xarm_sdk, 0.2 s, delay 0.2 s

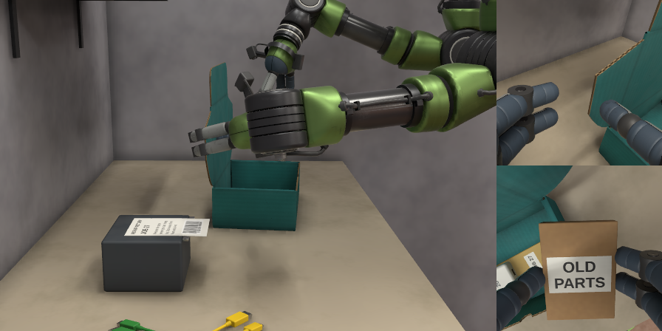R 457 -156 178, 17 -5 -98, -36 -93 -2, 53, tips 0 -35 145, 12 36 147, -12 34 147. L 533 172 178, 71 -63 -30, -66 -75 3, 33, tips 0 25 145, 12 -25 146, -12 -24 147. Base. Camera 381 1118 363, 10 -97 -23, -100 -10 0
right.set_servo_cartesian([457.0, -155.9, 178.4, -179.1, -10.1, -21.5])
right.set_gripper_position(360)
right.move_thumb(0.0, -35.2, 145.2)
right.move_index(11.5, 35.9, 146.5)
right.move_middle(-11.5, 34.5, 146.8)
left.set_servo_cartesian([533.1, 172.0, 178.0, 174.8, -72.6, -36.1])
left.set_gripper_position(221)
left.move_thumb(0.0, 25.4, 145.3)
left.move_index(11.5, -24.6, 146.2)
left.move_middle(-11.5, -24.4, 146.8)
base.move(0.0, 0.0, 0.0)

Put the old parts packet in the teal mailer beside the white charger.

right.set_servo_cartesian([454.4, -93.0, 141.5, -179.7, -9.3, -3.2])
right.set_gripper_position(262)
right.move_thumb(0.0, -28.4, 144.2)
right.move_index(11.5, 28.4, 145.6)
right.move_middle(-11.5, 27.8, 145.4)
left.set_servo_cartesian([544.6, 177.1, 183.3, 179.5, -77.1, -44.1])
left.move_thumb(0.0, 25.7, 145.3)
left.move_index(11.5, -24.8, 146.2)
left.move_middle(-11.5, -24.2, 146.9)
